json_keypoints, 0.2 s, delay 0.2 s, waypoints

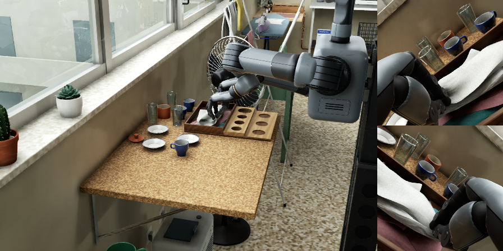R 520 -343 69, 21 5 -98, 97 7 21, 0, tips 15 42 121, 23 47 124, 6 50 126, -13 48 121. L 517 -179 70, 21 -4 -98, -98 3 -21, 0, tips 13 -42 120, 23 -44 123, 6 -57 122, -13 -47 121. Base. Camera 92 1618 794, 27 -88 -39, -96 -29 0
{"right": {"points": [495.4, -348.7, 186.3, 510.7, -343.6, 67.0, 530.2, -342.2, 71.2], "thumb": [15.1, 41.5, 120.8], "index": [23.5, 46.9, 123.7], "middle": [5.6, 50.5, 125.6], "ring": [-12.6, 47.9, 120.9]}, "left": {"points": [491.2, -174.9, 186.7, 507.1, -178.8, 67.4, 526.6, -179.4, 71.7], "thumb": [12.7, -42.0, 120.0], "index": [23.2, -44.0, 122.6], "middle": [5.6, -56.8, 122.4], "ring": [-12.6, -47.5, 121.1]}, "base": [0.0, 0.0, 0.000]}

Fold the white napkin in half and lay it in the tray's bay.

{"right": {"points": [489.7, -349.3, 183.2, 503.9, -344.3, 63.7, 523.4, -342.9, 67.7], "thumb": [20.9, 65.4, 108.8], "index": [22.5, 29.2, 114.6], "middle": [5.6, 38.6, 119.0], "ring": [-13.1, 47.8, 120.9]}, "left": {"points": [481.7, -175.0, 183.3, 500.0, -179.1, 64.3, 519.4, -179.8, 69.0], "thumb": [20.0, -63.4, 109.8], "index": [22.2, -29.1, 114.5], "middle": [5.6, -51.8, 120.3], "ring": [-12.7, -47.0, 121.0]}}
